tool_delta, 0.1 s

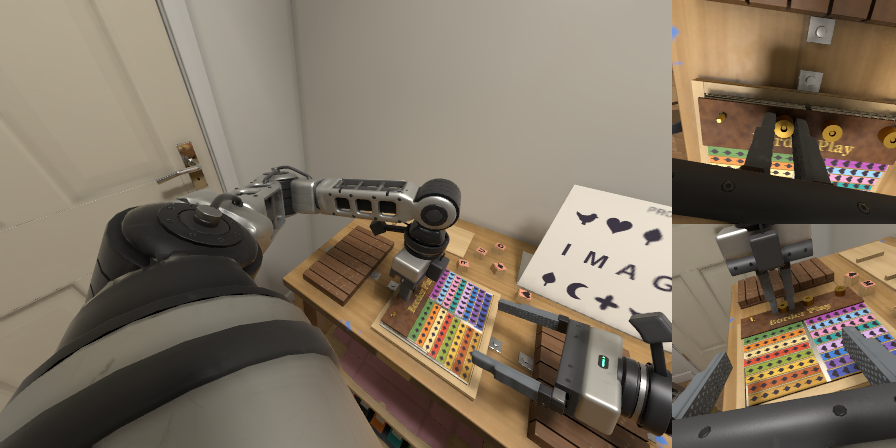R 251 349 174, -65 34 68, 72 0 69, 110. L 149 389 279, 0 100 0, 70 1 71, 18. Base. Head 57 38. Camera 434, 0 62 79, 100 0 0

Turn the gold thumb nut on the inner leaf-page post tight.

R500500500 L500500500500500550494 B500500500
